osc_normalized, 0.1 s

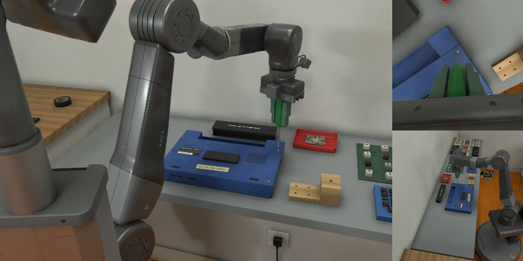R 436 -396 965, 0 0 -100, -75 -66 0, 24. Base. Camera -486 -192 1438, 88 3 -47, 0 -100 -5

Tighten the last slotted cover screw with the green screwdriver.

[0.005, 0.001, 0.006, 0.000, -0.003, 0.095, 1.00, 0.000, 0.000, 0.000]
